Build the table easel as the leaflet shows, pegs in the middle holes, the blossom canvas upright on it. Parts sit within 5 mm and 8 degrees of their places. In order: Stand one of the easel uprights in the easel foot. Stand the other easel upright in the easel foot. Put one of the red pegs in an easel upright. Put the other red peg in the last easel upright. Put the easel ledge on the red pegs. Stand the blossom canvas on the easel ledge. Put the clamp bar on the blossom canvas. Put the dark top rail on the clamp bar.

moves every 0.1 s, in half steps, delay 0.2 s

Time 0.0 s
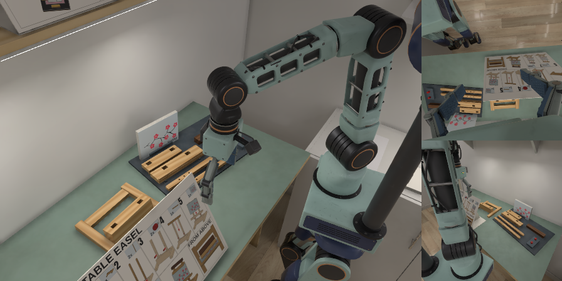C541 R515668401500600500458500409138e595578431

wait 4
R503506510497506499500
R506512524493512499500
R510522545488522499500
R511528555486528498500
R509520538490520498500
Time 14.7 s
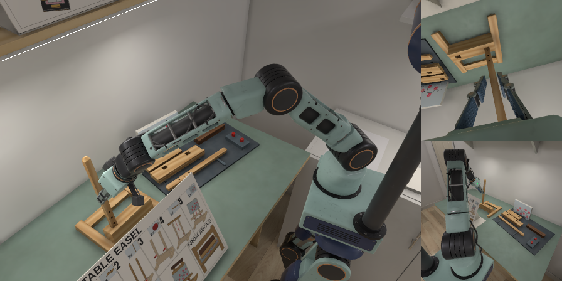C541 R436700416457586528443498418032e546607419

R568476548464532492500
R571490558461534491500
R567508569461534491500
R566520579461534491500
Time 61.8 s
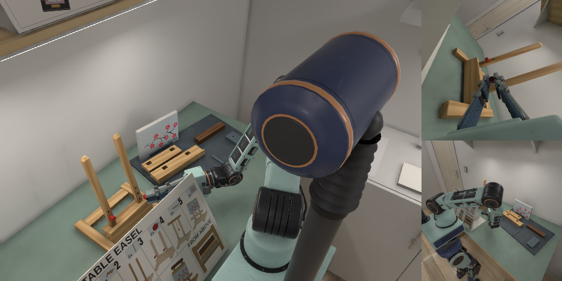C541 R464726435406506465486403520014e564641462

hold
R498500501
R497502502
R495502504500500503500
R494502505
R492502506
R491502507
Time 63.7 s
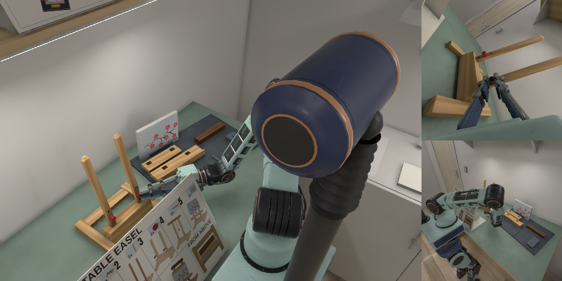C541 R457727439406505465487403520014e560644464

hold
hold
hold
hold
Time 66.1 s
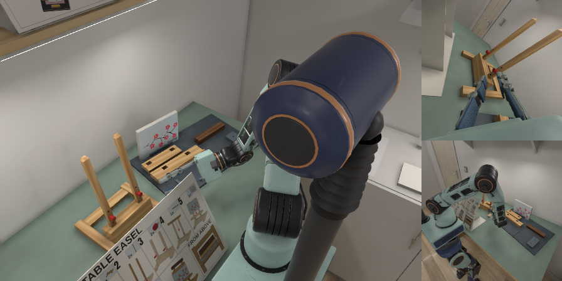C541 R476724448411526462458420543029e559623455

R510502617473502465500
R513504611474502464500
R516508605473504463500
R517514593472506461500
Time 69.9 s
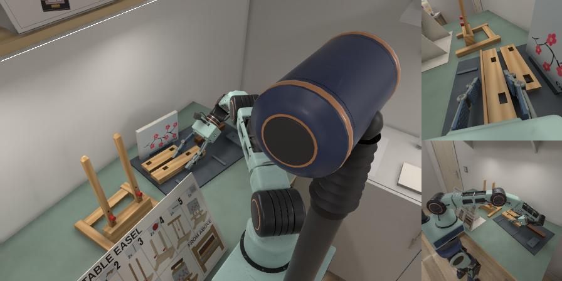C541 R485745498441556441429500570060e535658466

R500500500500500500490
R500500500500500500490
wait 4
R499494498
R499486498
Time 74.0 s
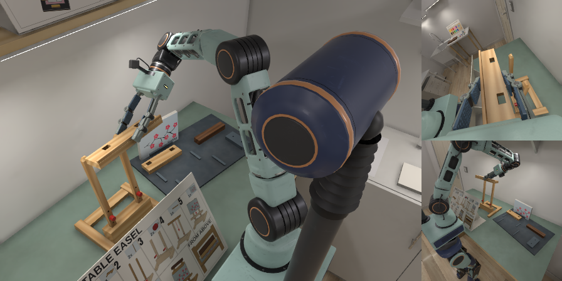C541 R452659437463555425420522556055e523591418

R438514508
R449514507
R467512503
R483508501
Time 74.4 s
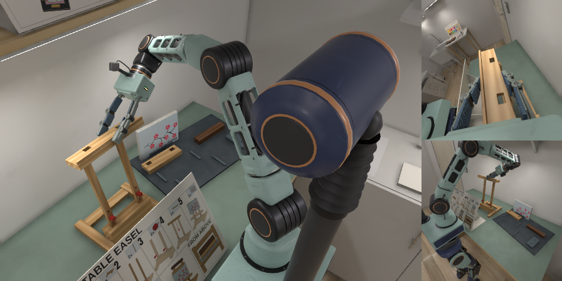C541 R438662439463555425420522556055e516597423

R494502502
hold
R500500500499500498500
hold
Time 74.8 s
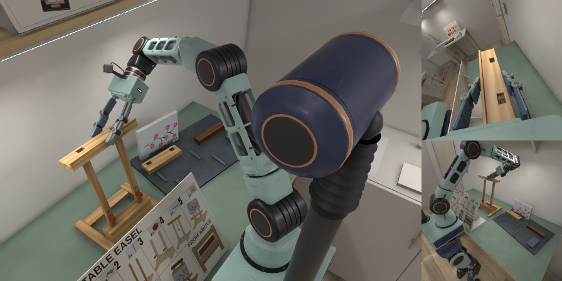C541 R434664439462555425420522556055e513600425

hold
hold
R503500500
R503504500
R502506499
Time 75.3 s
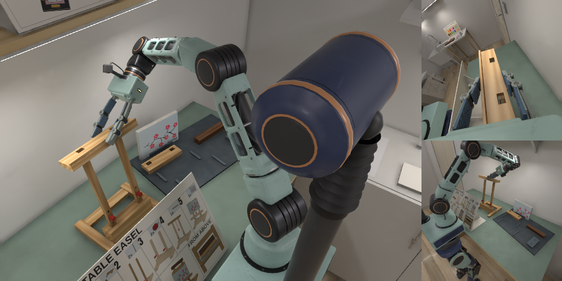C541 R434664439463555425420522556055e513600425

R502508499
R502510499
R502510499
R502510499
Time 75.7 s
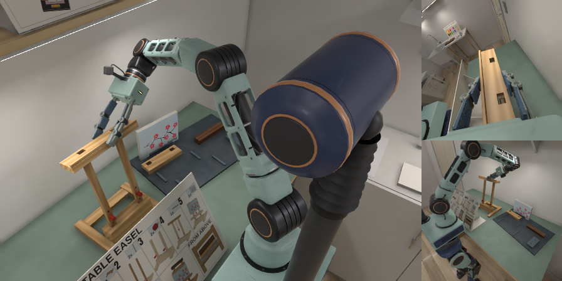C541 R435666439463555425420522556055e513600425

R502508499
R503508500
R503508500
R502508499
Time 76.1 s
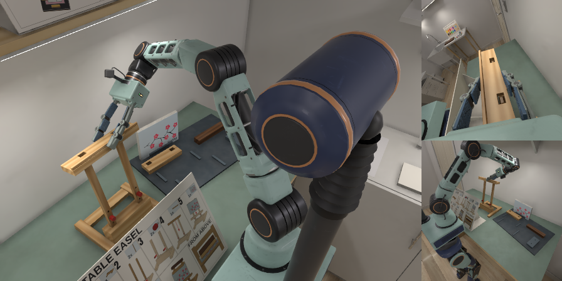C541 R435668439463555425420522556055e512600426

R502506499
hold
hold
hold
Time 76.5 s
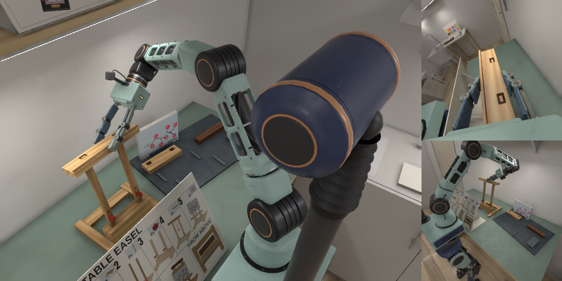C541 R435670439463555425420522556055e512601426

R502508499
R505520496
R506536495
R511550494
R512564493
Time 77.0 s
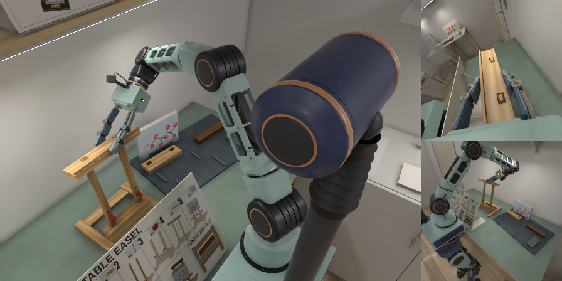C541 R436673438463555425420522556055e512601426

R514574492
R514576489
R514576489
R514576489
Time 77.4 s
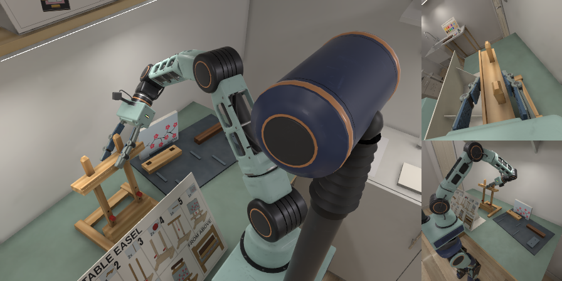C541 R438687436463555425420522556055e511603428

R515576490
R514570492
R512564493
R509556493
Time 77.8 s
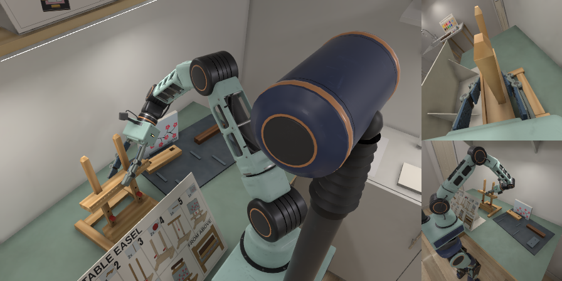C541 R442705434463554425420522556055e509609433

R509550493
R508540494
R506532495
R505524496
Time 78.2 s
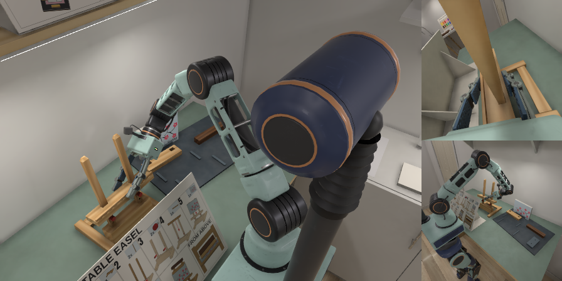C541 R444716432463555425420522556055e507613436

R503516498
R502510499
R502506499
hold
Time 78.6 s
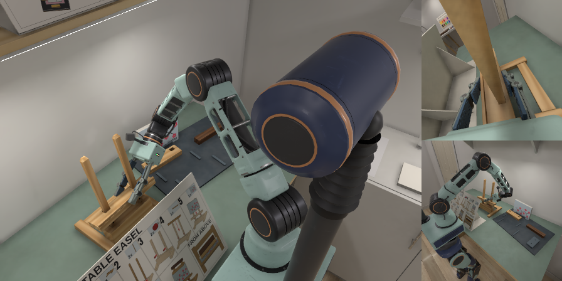C541 R444720432463555425420522556055e506616438

hold
R500500500500500500513
hold
hold
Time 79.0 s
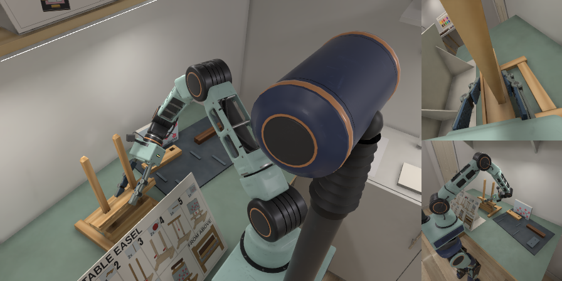C541 R445721432463555425420522556056e506616438

hold
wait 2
R503494508
R508488517
R515478529
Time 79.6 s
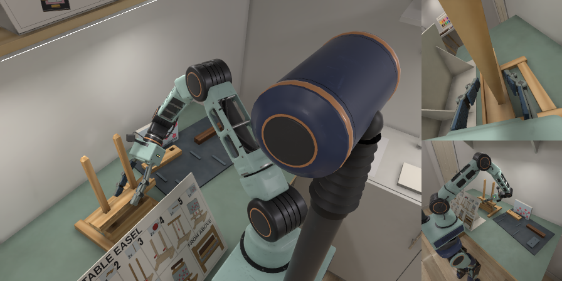C541 R445721432463555425420522556068e506616438

R521470540
R526462553
R528458559
R531456565502500499500
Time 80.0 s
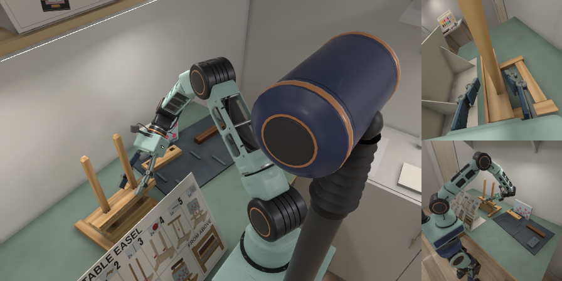C541 R448716439463555425420522556068e508615439

R529456569506500498500
R526460579514500492500
R522464587521502488468
R515472597529502485500
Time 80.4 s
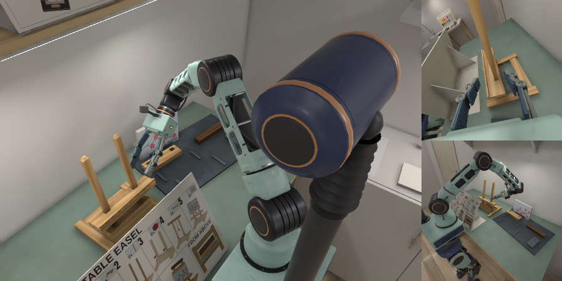C541 R455706454464558427421522557068e513614441

R510480607536502482500
R503486612541502481500
R499488612544502481500
R499488615544504481500
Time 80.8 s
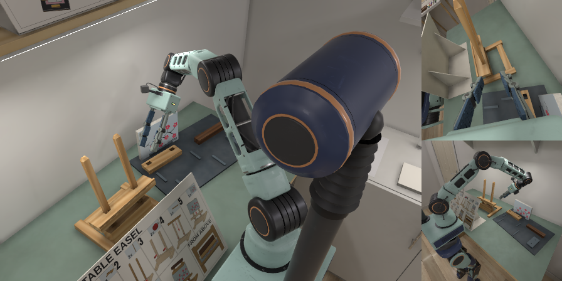C541 R458700475471577443424517562040e513614440

R497488614544504481500
R499494615544504481500
R498504608542504480500
R500516594539502482500
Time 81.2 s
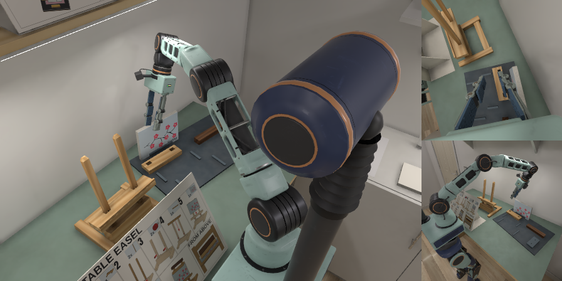C541 R459697500483594471427508568036e508618441

R498524575533502484500
R498526550526502487500
R498526530517502492500
R498516514509500495500
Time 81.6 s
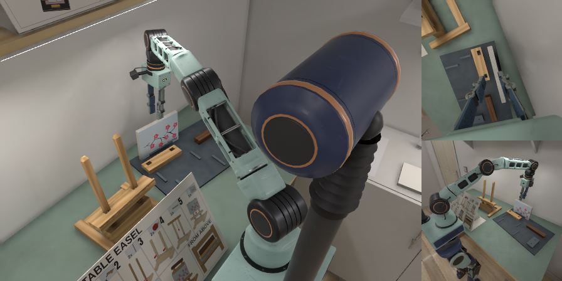C541 R459701518495600496429500570036e502626442

hold
hold
hold
hold
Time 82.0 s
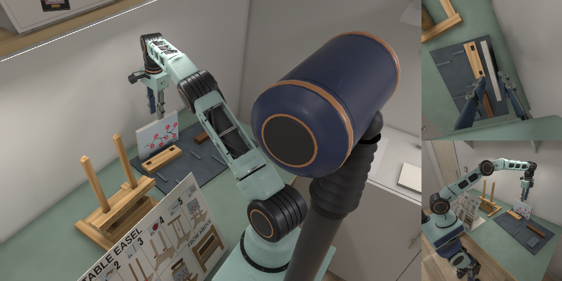C541 R459703521498600501429498570036e500627442

R498508501
R498516501499500498500
R500528503498500497500
R501536504498500497500
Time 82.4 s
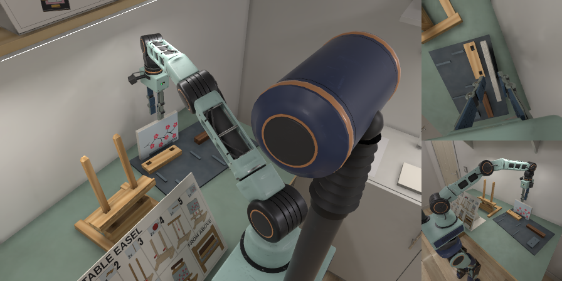C541 R459704521498600501429498570036e500627442

R500540503
R500536500
R499528498
R500518500
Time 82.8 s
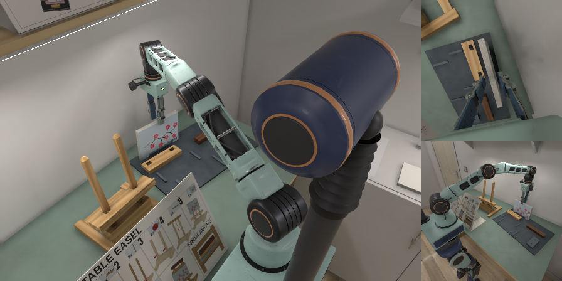C541 R459712522500600500429500570036e499632444

hold
R500502500
hold
R500500500500500500464
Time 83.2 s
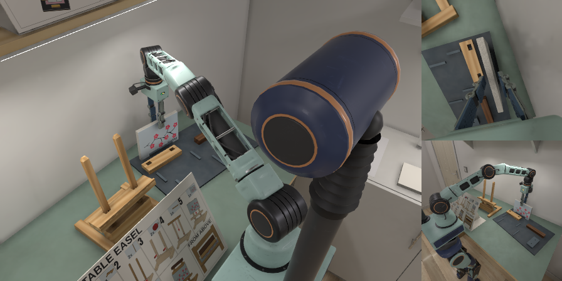C541 R459715522500600500429500570036e498633444

R500500500
hold
hold
hold
hold
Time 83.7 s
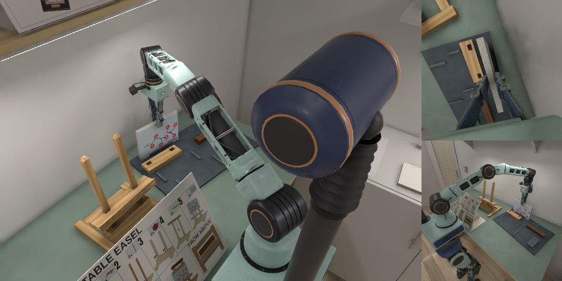C541 R459715522500600500429500570016e498633444

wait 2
R500496500
R500492500
R500482500
R500476500
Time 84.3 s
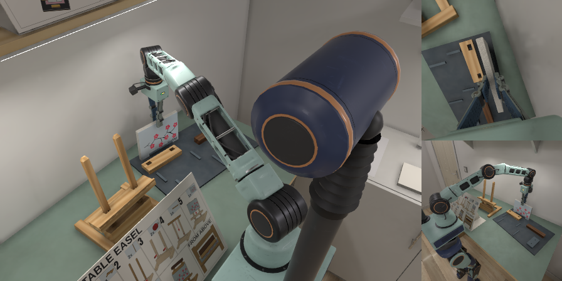C541 R459715522500600500429500570015e498633444

R499468498
R495462494500498500500
R484458480501490502500
R472456461504480502500
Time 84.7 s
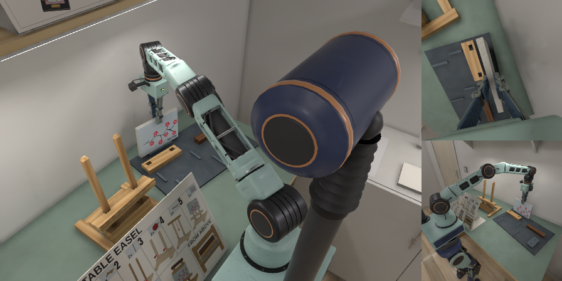C541 R458710521500600500429500570015e499632443

R460450440506470501500
R455444423504462499500
R469438412498460494500
R487434406491462489500
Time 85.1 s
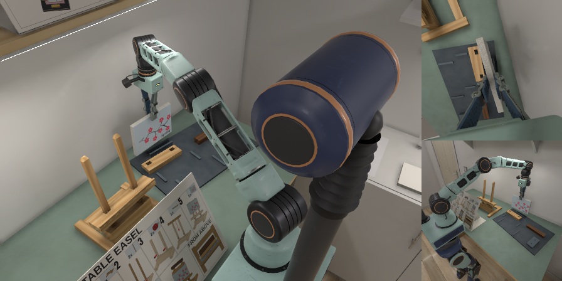C541 R453701514499600503420498560015e497622436

R511434400485468484500
R530438395480478478500
R539446391479488476500
R539458388479496476500
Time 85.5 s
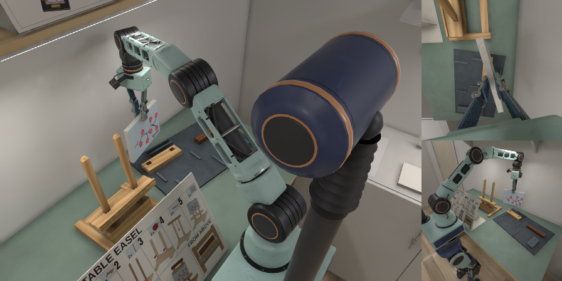C541 R449687494505600499407506535015e497609424

R534468382481502479500
R525476376484508482500
R511482375489512486500e509464440
R494490375491514489500
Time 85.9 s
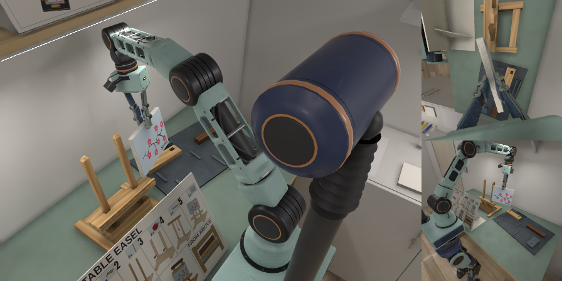C541 R457678470521597486407525528015e499601413

R470498384501520494500
R451506399507524499500
R439510418512524503500
R436512441515524506500
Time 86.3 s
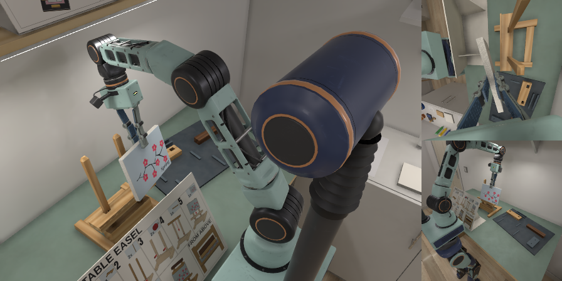C541 R455675443526594480413532536015e502593400

R446510466513518507500
R462508484508512507500
R481504495504506505500
hold
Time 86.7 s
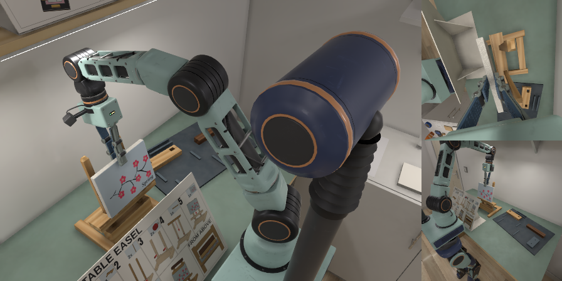C541 R442678430520597486419525553015e501592392

hold
hold
R500500500
hold
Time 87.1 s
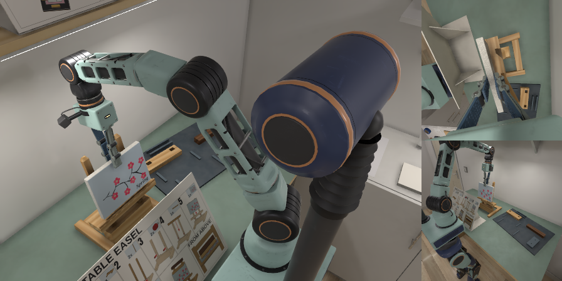C541 R440678429518598487420522556015e501592391

hold
R497502502
R492504506
R486510511
R483514514
R483516511
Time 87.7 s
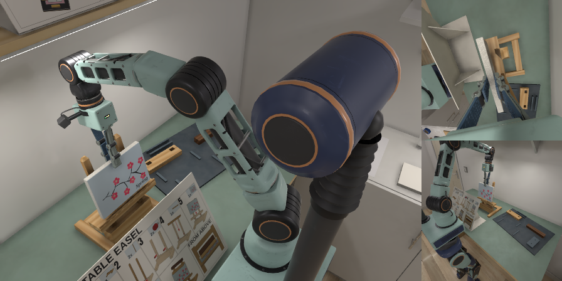C541 R439679430518598487420522556015e500593392

R488516507
R495512504
R498508501
R500504500
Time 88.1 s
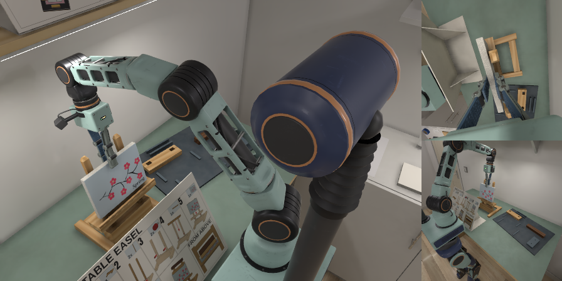C541 R436682432518597487420522556015e496596394

hold
R500500500
hold
hold
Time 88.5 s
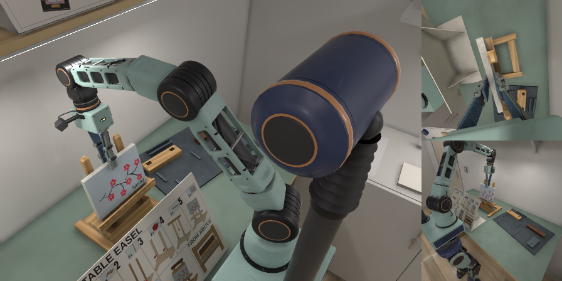C541 R436684432518598487420522556015e496596394

R500502500
R502504499
R502506499
R502506499
R502506499
R502504499
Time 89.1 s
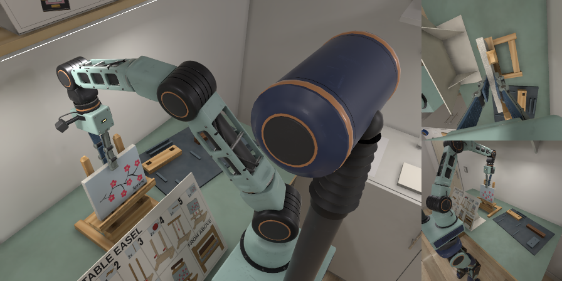C541 R436685432518598487420522556015e495596394

R500502500
hold
hold
R500500500500500500513
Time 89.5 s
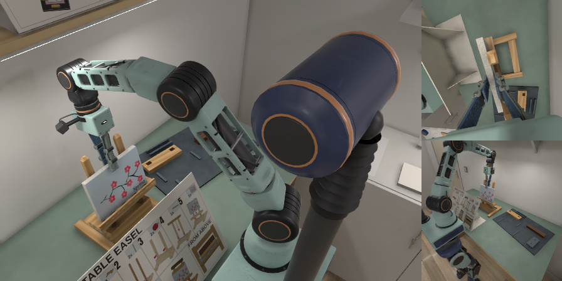C541 R436685432518598488420522556015e495596394

R500502500
hold
hold
hold
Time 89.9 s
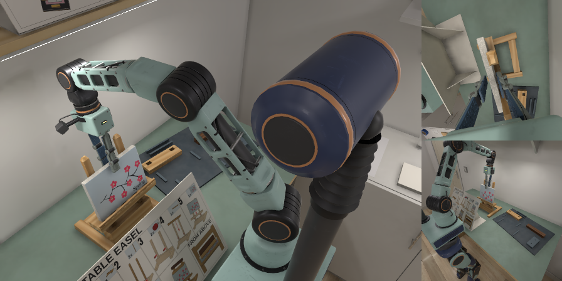C541 R436686432518598488420522555028e495596394

hold
R500494500
R498486501
R495476504
R491468507497502500500
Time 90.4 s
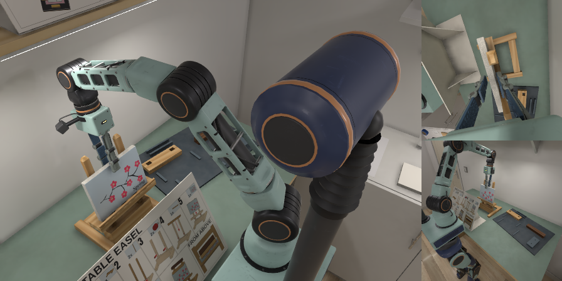C541 R436684432518598488420522555028e495596394

R479466519496508501500
R467470536491514505500
R456482557485524507500
R449492575480532510500
